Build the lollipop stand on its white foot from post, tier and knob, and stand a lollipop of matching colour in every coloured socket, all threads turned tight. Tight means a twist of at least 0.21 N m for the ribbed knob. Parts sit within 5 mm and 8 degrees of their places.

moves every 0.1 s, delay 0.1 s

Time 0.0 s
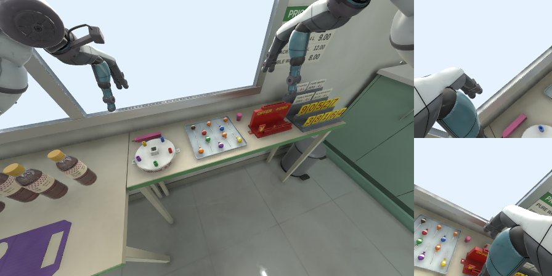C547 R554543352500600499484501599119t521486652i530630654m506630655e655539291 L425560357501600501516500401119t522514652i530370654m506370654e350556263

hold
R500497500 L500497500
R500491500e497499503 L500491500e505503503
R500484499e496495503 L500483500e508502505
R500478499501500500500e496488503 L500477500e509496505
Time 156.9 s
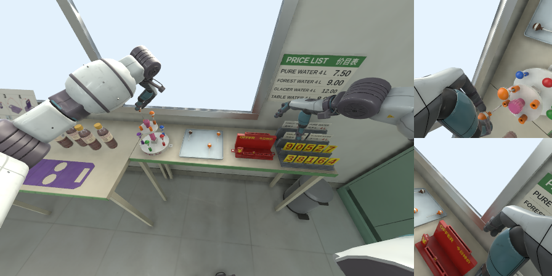C547 R592603365497600509470490595119t521486652i530630654m506630654e674532248 L416600399436573474488458410007t523461653i523422655m509445581e378565301

L501505500
L499506499
L499506499
hold
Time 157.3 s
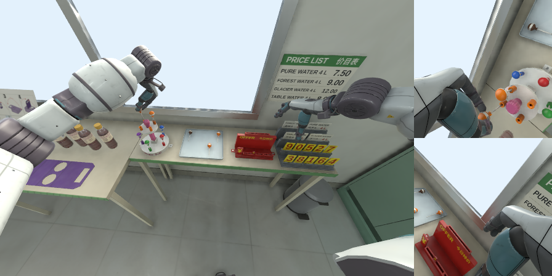C547 R592603365497600509470490595119t521486652i530630654m506630654e674532248 L416602398437572471488454412007t523461653i523422655m509445581e380565302

L500502500
hold
hold
hold
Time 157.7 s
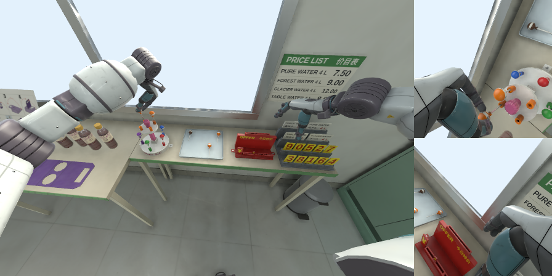C547 R592603365497600509470490595119t521486652i530630654m506630655e674532248 L416603398437572471488454412007t523461653i523422655m509445581e380566302

L500500500
hold
hold
hold
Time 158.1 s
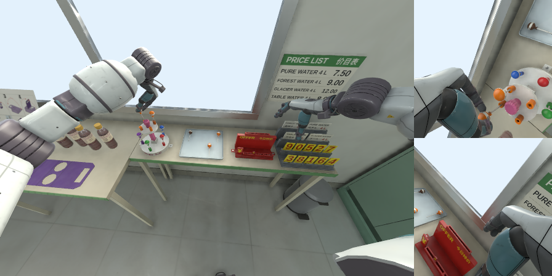C547 R592603365497600509470490595119t521486652i530630654m506630654e674532248 L416603398437572471488454412007t523461653i523422655m509445581e380566302

hold
hold
hold
hold
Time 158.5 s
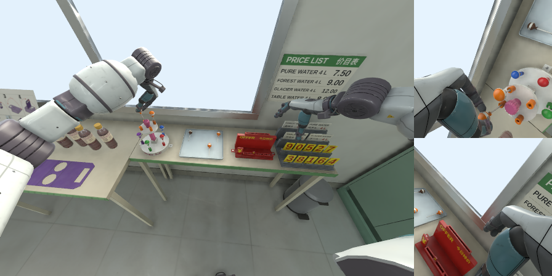C547 R592603365497600509470490595119t521486652i530630654m506630654e674532248 L416603398437572471488454412007t523461653i523422655m509445581e380566302

hold
hold
hold
hold
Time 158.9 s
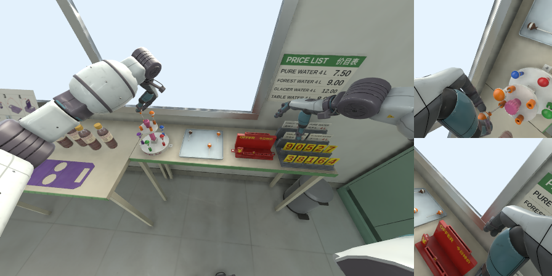C547 R592603365497600509470490595119t521486652i530630654m506630655e674532248 L416603398437572471488454412007t523461653i523422655m509445581e380566302

hold
hold
hold
hold
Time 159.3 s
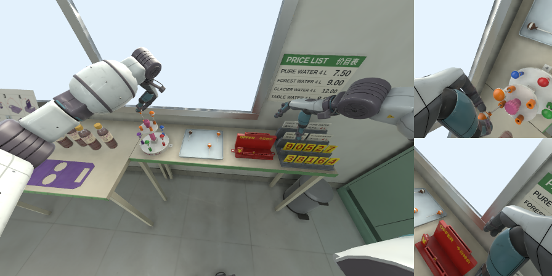C547 R592603365497600509470490595119t521486652i530630654m506630654e674532248 L416603398437572471488454412007t523461653i523422655m509445581e380566302

hold
hold
hold
hold
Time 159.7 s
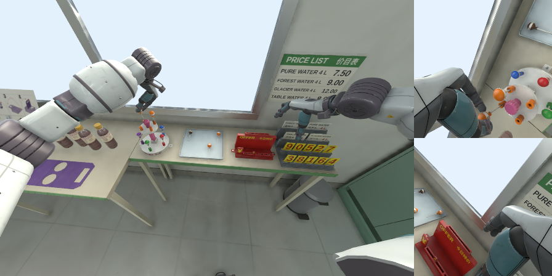C547 R592603365497600509470490595119t521486652i530630654m506630654e674532248 L416603398437572471488454412007t523461653i523422655m509445581e380566302

hold
hold
hold
hold
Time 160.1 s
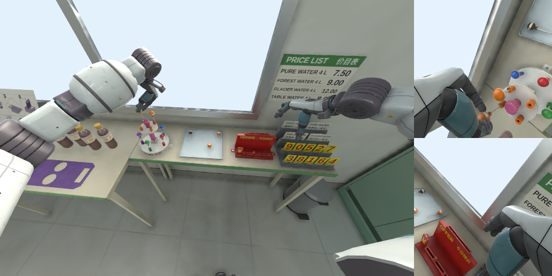C547 R592603365497600509470490595119t521486652i530630654m506630654e674532248 L416603398437572471488454412007t523461653i523422655m509445581e380566302

hold
hold
hold
hold
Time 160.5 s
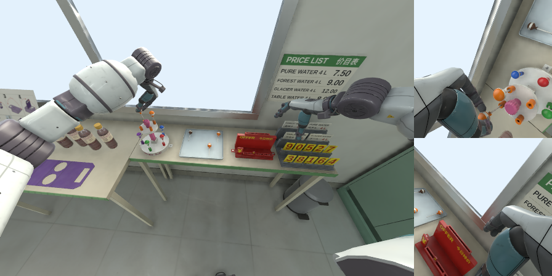C547 R592603365497600509470490595119t521486652i530630654m506630654e674532248 L416603398437572471488454412007t523461653i523422655m509445581e380566302

L500506500
L500511500
L500513500
L500509500t500497499i500503499
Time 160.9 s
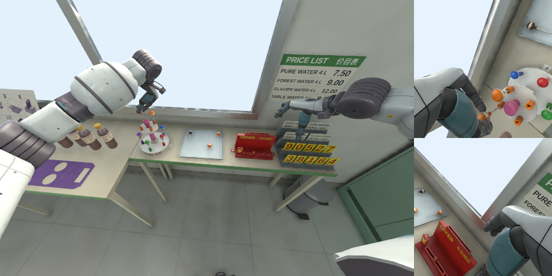C547 R592603365497600509470490595119t521486652i530630654m506630654e674532248 L416606398437572471488454412007t523461653i523422655m509445581e380567302

L500505500t500499500i500501500
Lt500501500i500499500
hold
Lt500501500i500499500
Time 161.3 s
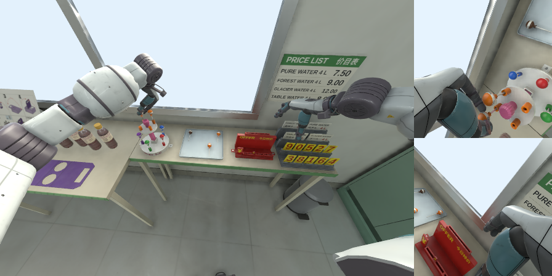C547 R592603365497600509470490595119t521486652i530630654m506630655e674532248 L416608399437572471488454412009t523462653i523421655m509445581e380568302

Li500499500
Lt500503500i499497500
Lt500507500i499494500m500500503
Lt499507500i499493500m500501506
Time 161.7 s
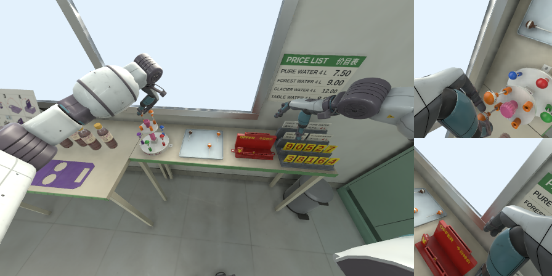C547 R592603365497600509470490595119t521486652i530630654m506630654e674532248 L416608398437572471488454412011t523464653i523420655m509445581e380568302

Lm500500505
Lm500498505
Lm500500503
L501499501m499500503
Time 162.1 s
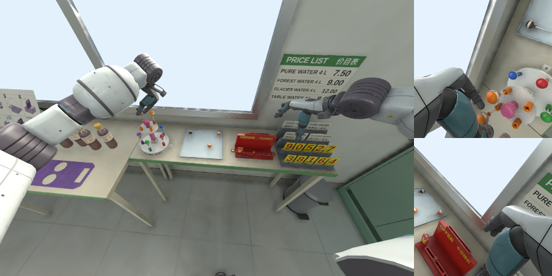C547 R592603365497600509470490595119t521486652i530630654m506630654e674532248 L416608399437572471488454412021t522470653i522413655m509445587e380568302

L505495502m499500502
L510489505m500500502
L516484507500501499500m500500502
L522482509499503497500e513489512
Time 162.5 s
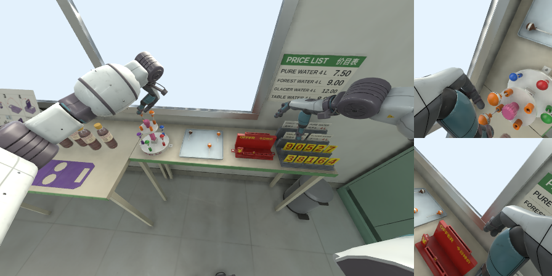C547 R592603365497600509470490595119t521486652i530630654m506630654e674532248 L418606399437572471488454412022t522471653i522412655m508445591e382568303

L530485510498507494500m500501502e514491512
L537490511498511491500e515496511
L545500510498515487500
L550507510498518485500
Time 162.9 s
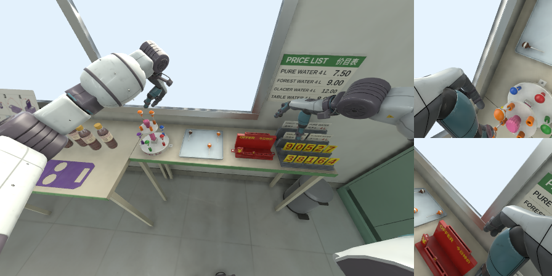C547 R592603365497600509470490595119t521486652i530630654m506630654e674532248 L430600404440576475476453415021t522471653i522412655m509446593e387565308

L554517508499519484500
L555524506499519483500
L555530504499519482500
L554531504500519482500e516525500
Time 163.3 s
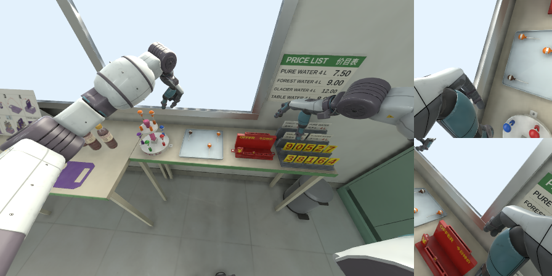C547 R592603365497600509470491595119t521486652i530630654m506630654e674532248 L453606408453588488445460426021t522471653i522412655m509446593e394571310

L553531505500518482500
L553531505500518482500
L553533504500519483500
L553534504500519483500
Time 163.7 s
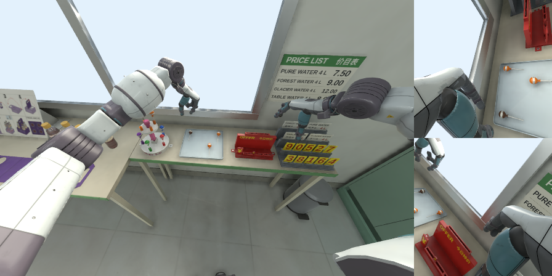C547 R592603365497600509470490595119t521486652i530630654m506630654e674532248 L476619410474596496420476445021t522471653i522412655m509446593e403582311

L553534505500518482500
L552534505500518482500
L551533505500518483500
L548530505500517485500
